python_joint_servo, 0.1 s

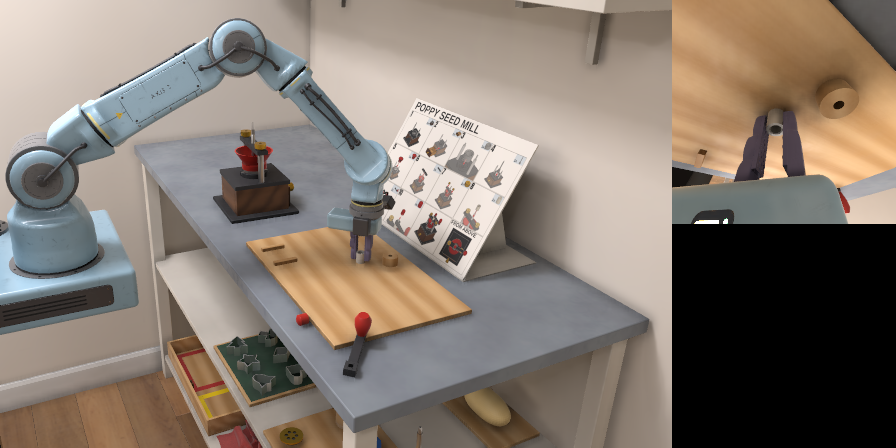R joints 6 56 -16 85 6 50 92, 630 -161 29, 0 0 -100, 71 -71 0, 16. Torso joints 585. Camera 16 -1249 644, 41 82 -40, 90 -44 2
arm.servo_j([0.106, 0.969, -0.281, 1.480, 0.110, 0.864, 1.609])
arm.gripper.move(0.016)
torso.move(0.585)

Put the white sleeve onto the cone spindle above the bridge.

arm.servo_j([0.102, 0.957, -0.285, 1.482, 0.104, 0.877, 1.609])
arm.gripper.move(0.000)
